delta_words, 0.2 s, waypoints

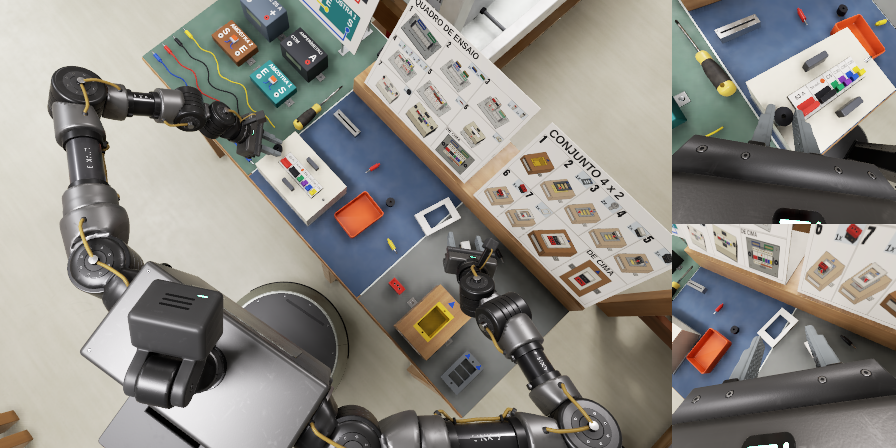R 319 1125 202, 11 71 70, 99 0 -15, 58. L -170 1226 486, 64 77 -4, -6 -1 -100, 25. Base. Camera 2184, 0 98 21, 100 0 0

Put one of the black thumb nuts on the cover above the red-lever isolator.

R right 0 L left 1 down 2 tipaway 0 close 12
